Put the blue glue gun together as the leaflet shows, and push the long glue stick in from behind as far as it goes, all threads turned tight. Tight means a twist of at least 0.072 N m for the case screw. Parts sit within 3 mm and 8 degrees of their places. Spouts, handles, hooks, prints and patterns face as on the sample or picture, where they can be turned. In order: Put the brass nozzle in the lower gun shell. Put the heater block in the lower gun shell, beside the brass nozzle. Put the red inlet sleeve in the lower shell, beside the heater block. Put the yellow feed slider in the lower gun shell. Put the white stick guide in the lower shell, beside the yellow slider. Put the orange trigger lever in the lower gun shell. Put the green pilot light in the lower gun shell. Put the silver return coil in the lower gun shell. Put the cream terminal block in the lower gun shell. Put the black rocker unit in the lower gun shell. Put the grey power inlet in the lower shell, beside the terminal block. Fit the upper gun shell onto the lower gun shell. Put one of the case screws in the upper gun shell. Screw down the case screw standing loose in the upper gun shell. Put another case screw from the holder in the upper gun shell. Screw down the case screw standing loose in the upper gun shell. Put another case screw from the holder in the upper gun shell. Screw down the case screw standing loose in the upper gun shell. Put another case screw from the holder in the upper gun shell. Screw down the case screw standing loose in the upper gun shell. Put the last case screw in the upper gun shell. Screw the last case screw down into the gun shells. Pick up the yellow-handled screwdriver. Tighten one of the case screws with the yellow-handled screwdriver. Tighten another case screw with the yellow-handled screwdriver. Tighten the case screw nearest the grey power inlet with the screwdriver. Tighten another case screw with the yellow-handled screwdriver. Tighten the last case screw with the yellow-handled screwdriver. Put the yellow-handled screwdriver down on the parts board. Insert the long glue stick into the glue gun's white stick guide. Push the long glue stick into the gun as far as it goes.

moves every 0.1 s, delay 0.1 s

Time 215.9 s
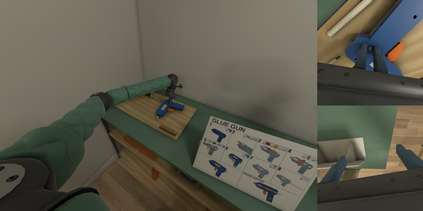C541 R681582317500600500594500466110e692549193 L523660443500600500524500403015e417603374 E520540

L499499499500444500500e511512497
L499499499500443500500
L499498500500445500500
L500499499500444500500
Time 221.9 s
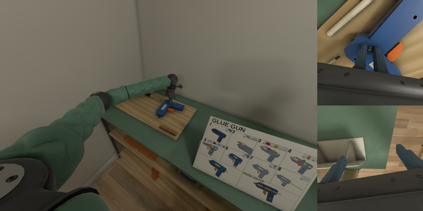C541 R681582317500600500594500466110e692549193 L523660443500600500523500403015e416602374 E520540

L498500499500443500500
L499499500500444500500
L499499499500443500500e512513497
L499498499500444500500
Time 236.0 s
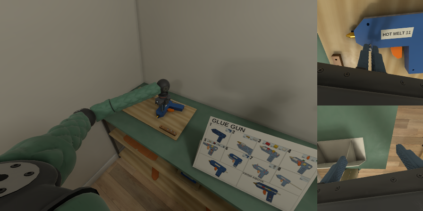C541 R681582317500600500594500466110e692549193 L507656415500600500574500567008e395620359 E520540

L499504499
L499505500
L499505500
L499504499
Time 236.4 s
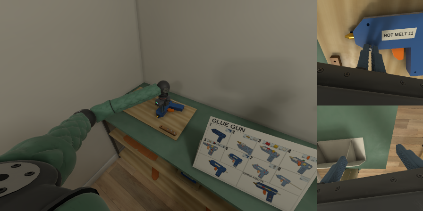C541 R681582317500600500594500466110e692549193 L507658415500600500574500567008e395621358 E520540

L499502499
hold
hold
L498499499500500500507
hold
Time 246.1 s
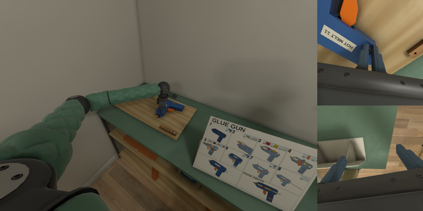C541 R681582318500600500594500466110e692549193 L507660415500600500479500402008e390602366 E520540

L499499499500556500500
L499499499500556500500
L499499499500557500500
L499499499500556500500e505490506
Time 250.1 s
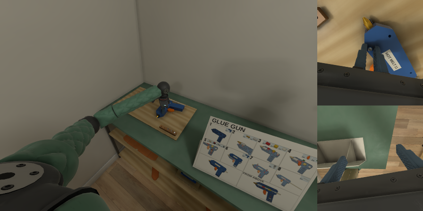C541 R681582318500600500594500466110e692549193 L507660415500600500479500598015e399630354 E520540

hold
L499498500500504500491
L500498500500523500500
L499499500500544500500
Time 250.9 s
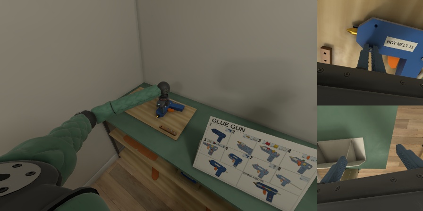C541 R681582318500600500594500466110e692549193 L507660415500600500559500581008e396623358 E520540

L499499499500557500500e498482510
L499499500500557499500
L498499500500556500500
L498499500500556500500
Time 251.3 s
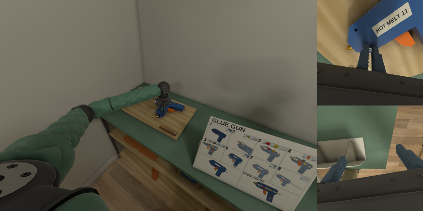C541 R681582318500600500594500466110e692549193 L507660415500600500600500509008e393615361 E520540

L499499499500556500500
L499499499500557500500e501486507
L499499499500557500500
L499499499500556500500
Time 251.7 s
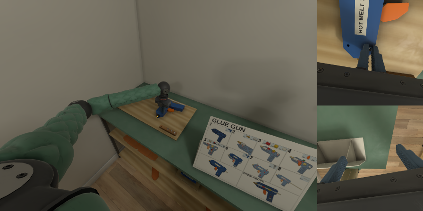C541 R681582318500600500594500466110e692549193 L507660415500600500574500432008e392609363 E520540

L499499500500555499500
L499499500500557500500e503487507
L498499500500557500500
L498499500500557500500
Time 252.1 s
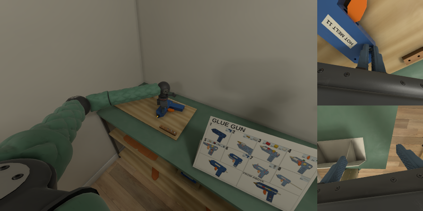C541 R681582318500600500594500466110e692549193 L507660415500600500500500400008e391603365 E520540

L499499499500557500500
L499499499500557500500
L499499499500557499500e505489506
L499499499500556499500
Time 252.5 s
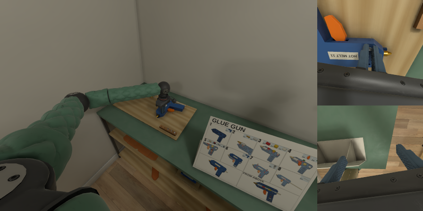C541 R681582318500600500594500466110e692549193 L507660415500600500425500433008e390598367 E520540

L499499499500556500500
L499499499500557500500
L499499500500556500500
L499499500500557500500e505491505
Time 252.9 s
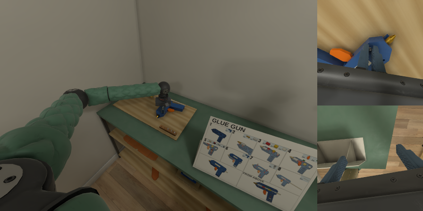C541 R681582317500600500594500466110e692549193 L507660415500600499400500509008e390594368 E520540

L499499500500557499500
L499499499500550499507
L498499499500510500500
L499499499500468500500e505505501
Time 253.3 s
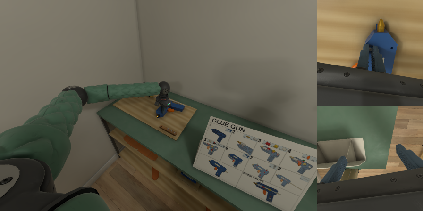C541 R681582317500600500594500466110e692549193 L507660415500600500431500573009e390590369 E520540

L499499499500448500500
L499498500500444500500
L499499499500444500500
L499499500501444500500
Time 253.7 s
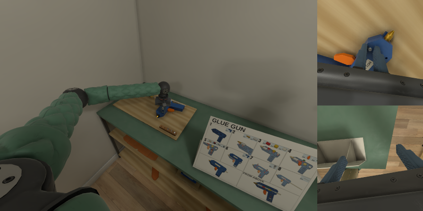C541 R681582317500600500594500466110e692549193 L507660415500600499400500507015e390593369 E520540

L499499499500443500500e506510499
L499498499500443500500
L499499499500443500500
L499499499500444500500
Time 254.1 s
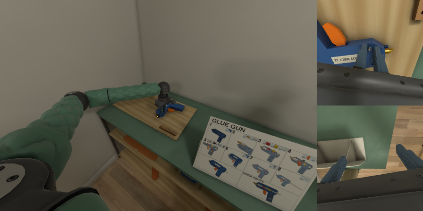C541 R681582317500600500594500466110e692549193 L507660414500600500428500431015e390597367 E520540

L499499500500443500500
L499499500500443500500e507511499
L499499500500443500500
L499499499500445500500
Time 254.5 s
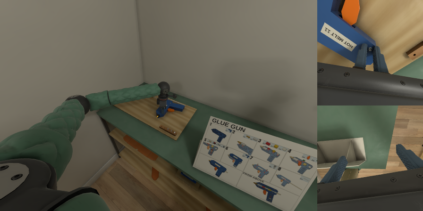C541 R681582317500600500594500466110e692549193 L507660415500600500503500400015e390602366 E520540

L499499499500443500500
L498499499500443500500e508514497
L498499500500444500500
L499499499500444500500
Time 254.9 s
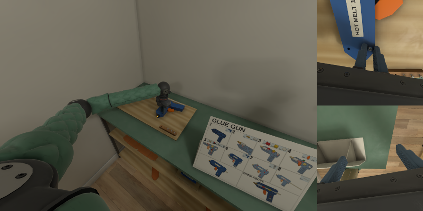C541 R681582317500600500594500466110e692549193 L507660415500600500576500435015e391607364 E520540

L500499499500443500500e509515497
L499499499500444500500
L499498500500443500500
L499499499500445500500
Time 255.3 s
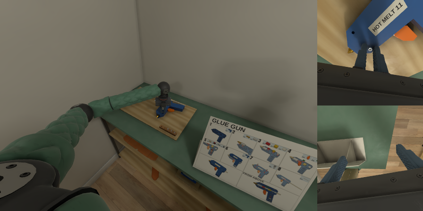C541 R681582317500600500594500466110e692549193 L507660415500600500599500513015e393613361 E520540

L498499500500443500500e510517495
L499499499500443500500
L499499499500444500500
L499499499500444500500e512519493
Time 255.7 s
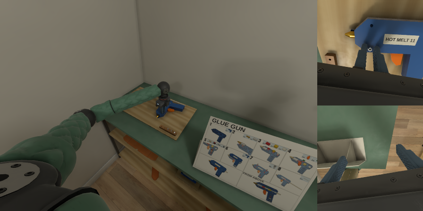C541 R681582317500600500594500466110e692549193 L507660415500600500557500582015e395620359 E520540

L499499500500445500500
L499499500501447500500
L499500499500466500500
L499498499500488500500
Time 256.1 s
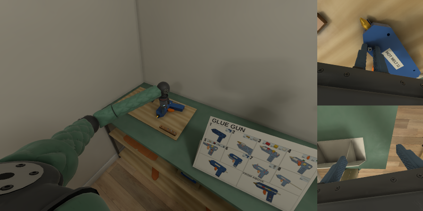C541 R681582317500600500594500466110e692549193 L507660415500600500483500599015e398629354 E520540

hold
hold
L499499500500523500492e500489508
L499499499500546500500
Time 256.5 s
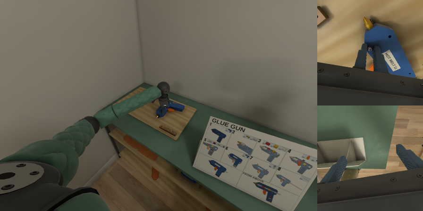C541 R681582318500600500594500466110e692549193 L507660415500600500482500598015e399630354 E520540

L498498499500557500500
L499499499500557500500
L499499500500555500500e497481510
L499499500500557499500
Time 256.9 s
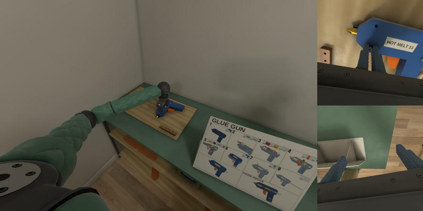C541 R681582318500600500594500466110e692549193 L507660415500600500560500580008e396622358 E520540

L498499499500556499497
L499499499500557500500
L499499499500556500500
L499499500500557500500e501484509
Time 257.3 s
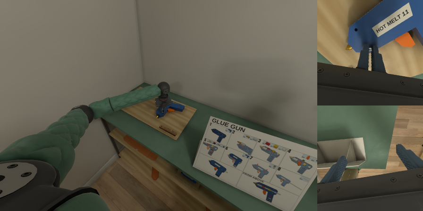C541 R681582318500600500594500466110e692549193 L507660415500600500599500510007e393615361 E520540

L498499500500557500500
L498499500500556500500
L499499499500556500500
L499499499500556500500
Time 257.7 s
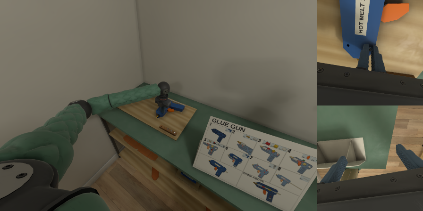C541 R681582318500600500594500466110e692549193 L507660415500600500574500433007e391608363 E520540

L499499499500556500500e503487507
L499499499500556500500
L499499499500557500500
L499499499500557500500
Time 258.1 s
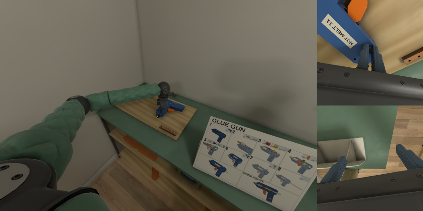C541 R681582318500600500594500466110e692549193 L507660415500600500500500400007e391603365 E520540

L499499500500556500500
L499499500500556500500e504489506
L499499499500557500500
L499498499500557500500
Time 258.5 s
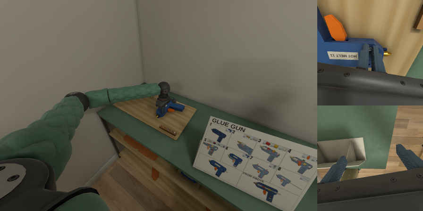C541 R681582318500600500594500466110e692549193 L507660415500600500425500433007e390598367 E520540

L499498499500555499500
L498498500500556499500e504490505
L498498500500557500500
L499498500500556500500
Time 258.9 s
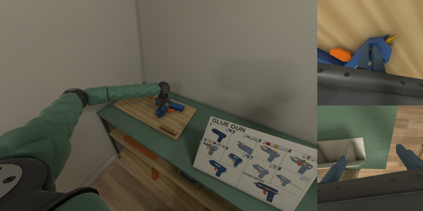C541 R681582317500600500594500466110e692549193 L507660415500600500400500510007e390593368 E520540

L499498499500556500500
L499498499500549500507
L499498499500510499500e505497503
L499498499500469499500
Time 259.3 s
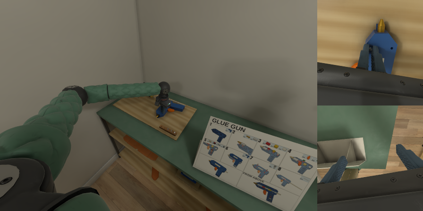C541 R681582317500600500594500466110e692549193 L507660414500600500431500572009e390590369 E520540

L498499500500448500500
L499500500500444500500
L499499499500444500500
L499499499500443500500
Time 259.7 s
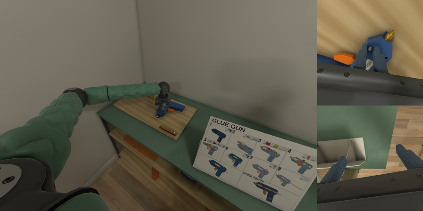C541 R681582317500600500594500466110e692549193 L507660415500600500400500508014e390592369 E520540

L499499499500442500500e506511499
L499498500500443500500
L499498499500444500500
L499499499500443500500
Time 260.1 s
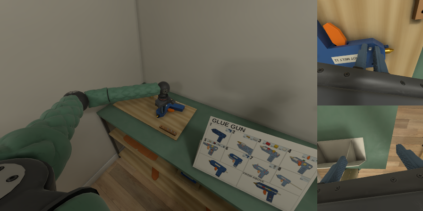C541 R681582317500600500594500466110e692549193 L507660415500600500428500431014e390597367 E520540

L499499500500444500500e507511499
L499500499500444500500
L499499499500443500500
L499499499500443500500
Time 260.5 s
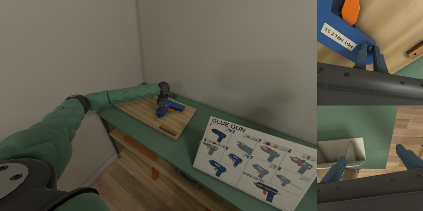C541 R681582317500600500594500466110e692549193 L507660415500600500503500400014e390601366 E520540

L499498500500443500500e508513498
L499499499499443500500
L499499500500443500500
L498499500500444500500
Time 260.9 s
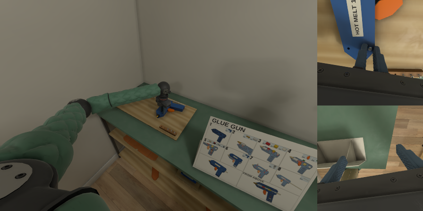C541 R681582317500600500594500466110e692549193 L507660415500600500576500435014e391607364 E520540

L499499499500444500500e508514497
L499499499500444500500
L499499499500443500500
L499499499500443500500
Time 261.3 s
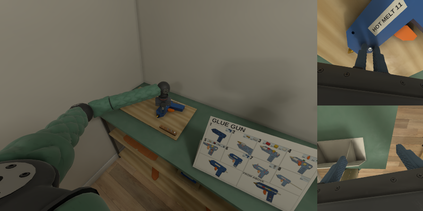C541 R681582317500600500594500466110e692549193 L507660415500600500599500512014e393613362 E520540

L499499499500444500500e510516495
L499499500500443500500
L499499500500443500500
L499500499500444500500e512519494
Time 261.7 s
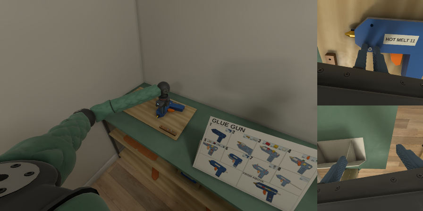C541 R681582317500600500594500466110e692549193 L507660415500600499557500582014e395620359 E520540

L498499499500444500500
L499498500501447500500
L499499499500466501500
L499498499500488500500
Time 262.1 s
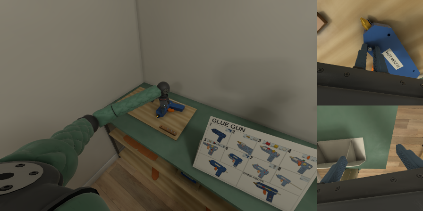C541 R681582317500600500594500466110e692549193 L507660415500600500483500599014e398628355 E520540

L499499499500498500500
hold
L499499500500504500492
L499499499500523500500e500490507
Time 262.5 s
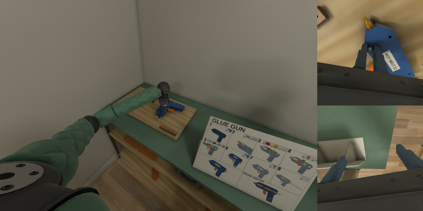C541 R681582318500600500594500466110e692549193 L507660415500600500480500598014e399629354 E520540

L499499499500544500500
L499498500500555500500
L498498500500557499500
L498498499500557499500e497481510
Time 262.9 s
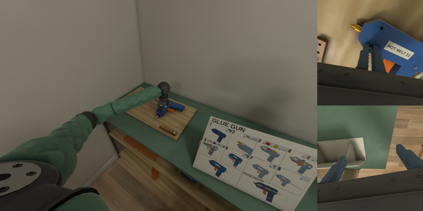C541 R681582318500600500594500466110e692549193 L507660415499600500541500591008e396624357 E520540

L499498499500557500497
L499498500500557500500
L499498499500556499500
L499498499500556499500e500484509
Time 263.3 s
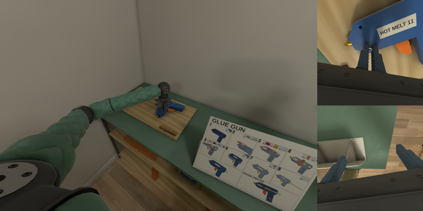C541 R681582317500600500594500466110e692549193 L507660415500600500595500530008e394616360 E520540

L499498500500556500500
L499498500500557500500
L499498499500557500500
L499498499500557500500e502486507
